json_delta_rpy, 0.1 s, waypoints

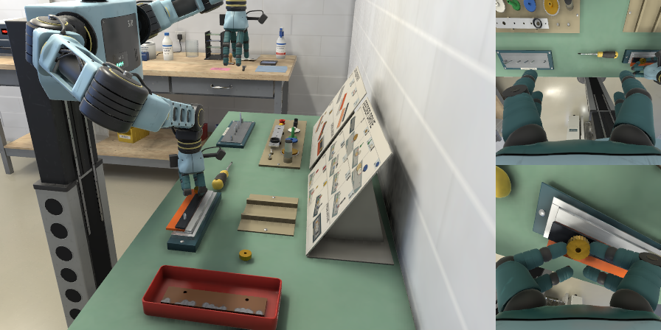R 323 -118 44, 0 0 -100, 43 -90 0, 23, tips 19 -19 109, 19 20 109, -19 14 107, -19 -15 107. L 381 200 355, 0 0 -100, 0 -100 0, 112, tips 19 66 131, 19 -66 131, -19 -66 131, -19 66 131. Base. Camera 638 -1050 577, -16 90 -41, 98 18 0

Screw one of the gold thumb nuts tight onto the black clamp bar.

{"right": {"position": {"x": 2.4, "y": 20.7, "z": 0.0}, "rotation": {"roll": 0.0, "pitch": -0.3, "yaw": -63.8}, "grip": 0.08, "thumb": {"thumb_x": 0.0, "thumb_y": 3.4, "thumb_z": -1.7}, "index": {"index_x": 0.0, "index_y": -4.3, "index_z": -2.3}, "middle": {"middle_x": 0.0, "middle_y": -0.2, "middle_z": -0.2}, "ring": {"ring_x": 0.0, "ring_y": 0.2, "ring_z": -0.2}}, "left": {"position": {"x": 0.4, "y": 0.0, "z": -0.4}}, "base": {"forward": -0.3, "left": 0.0, "turn_left": 0.0}}
